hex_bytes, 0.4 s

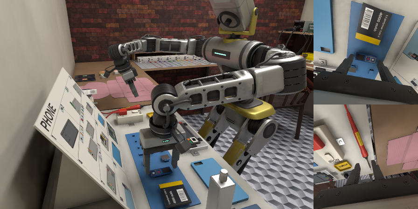R -103 322 913, 33 94 10, -31 0 95, 33. L 13 376 455, -3 99 10, -95 0 -31, 69. Base. Camera 409, 0 39 92, 100 0 0

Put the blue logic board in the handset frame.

800800800800800800B3180C7FD86D8008008005EC800800800
